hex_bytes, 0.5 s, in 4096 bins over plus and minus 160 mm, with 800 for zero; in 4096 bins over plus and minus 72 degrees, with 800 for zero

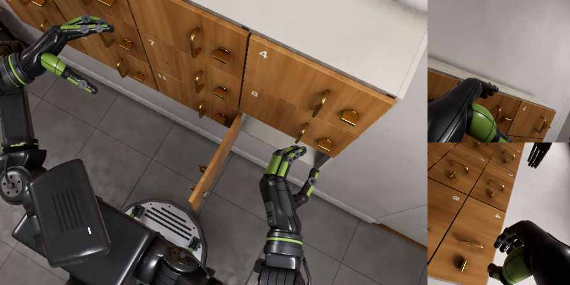R 161 690 171, 69 18 70, -68 -16 71, 30, tips 15 24 124, 21 69 125, 4 69 125, -12 70 122, -27 72 109. L -221 630 361, 95 25 -19, -28 42 -86, 96, tips 15 12 123, 21 -106 124, 4 -106 125, -13 -107 122, -28 -104 102. Camera 2163, -1 95 30, 100 1 0

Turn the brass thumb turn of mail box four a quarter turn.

87578D9A97C06B446BB05800800800800800800800800800800800800800800800800800800800800800000800800800800800800800800800800800800800800800
